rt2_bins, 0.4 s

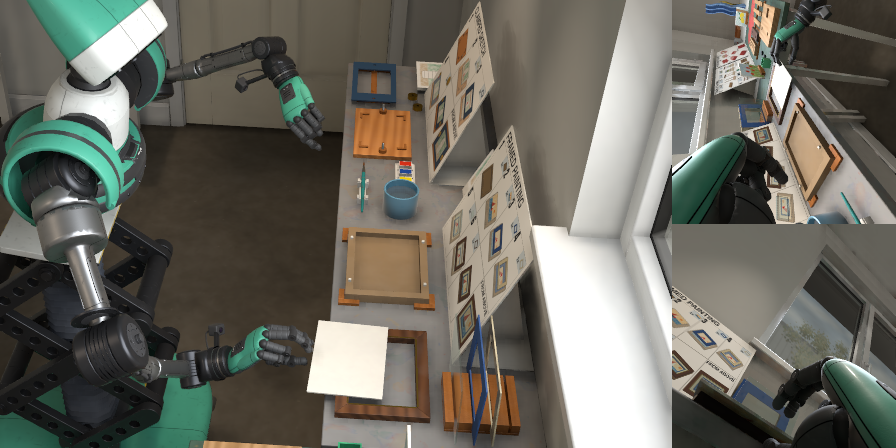R 471 -231 18, 98 -5 -22, 22 -2 98, 28, tips 16 26 125, 24 68 125, 6 68 125, -10 40 66, -21 39 60. L 462 267 177, 65 0 -76, 0 100 -1, 26, tips 15 -18 124, 15 -75 125, 6 -43 74, -10 -40 66, -22 -39 60. Base. Camera 536 -1506 1316, -1 79 -61, 100 4 4

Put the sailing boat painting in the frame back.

0 142 126 127 126 127 126 181 128 128 128 128 128 128 128 128 128 128 128 128 128 128 128 128 128 128 128 128 128 185 128 128 128 128 128 128 128 128 128 128 128 128 128 128 128 128 128 128
